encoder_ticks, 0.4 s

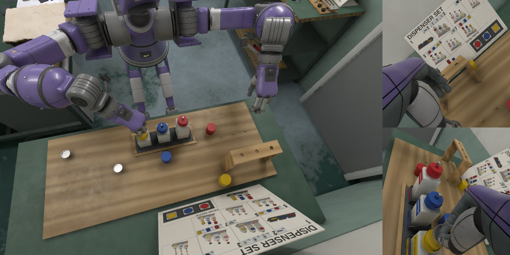R joints 136 54 -90 119 98 -59 8, 462 -83 156, 0 0 -100, 51 86 1, 0, tips 15 38 123, 17 48 123, 7 44 71, -10 40 63. L joints 152 77 -91 111 91 -79 24, 489 321 241, 1 0 -100, -98 19 -1, 50, tips 15 -14 124, 24 -79 125, 6 -79 125, -10 -40 66. Torso joints 342. Base. Camera 767 -14 766, -39 17 -90, 26 96 7
3594,2668,1027,3407,3162,1378,2134,0,15,38,123,17,48,123,7,44,71,-10,40,63,3772,2929,1015,3307,3087,1146,2322,50,15,-14,124,24,-79,125,6,-79,125,-10,-40,66,342,0,0,2048

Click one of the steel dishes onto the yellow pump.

3594,2665,1024,3404,3165,1377,2131,0,15,35,125,16,58,126,7,44,74,-10,40,66,3771,2928,1014,3306,3086,1148,2321,50,16,-14,124,24,-79,125,6,-79,125,-10,-40,66,343,0,0,2048
